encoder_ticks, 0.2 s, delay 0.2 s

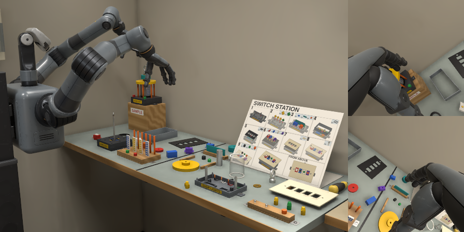R joints 10 127 23 120 114 -68 44, 491 -270 358, 0 0 -100, 100 0 0, 96, tips 17 -13 122, 29 106 124, 6 107 125, -18 107 121. L joints 109 54 -60 84 83 -97 53, 619 99 451, 0 0 -100, -100 0 0, 96, tips 17 13 122, 29 -106 123, 6 -107 125, -18 -107 121. Torso joints 601. Base. Camera -533 -1584 581, 63 74 -21, 76 -65 -1
2158,3495,2311,3413,3342,1280,2549,96,17,-13,122,29,106,124,6,107,125,-18,107,121,3293,2660,1370,3000,2989,940,2653,96,17,13,122,29,-106,123,6,-107,125,-18,-107,121,601,0,0,2048

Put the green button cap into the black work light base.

2157,3495,2311,3413,3342,1280,2549,85,17,-13,122,29,106,124,6,63,111,-14,65,116,3293,2660,1370,3000,2989,940,2653,96,17,13,122,29,-106,123,6,-107,125,-18,-107,121,601,0,0,2048
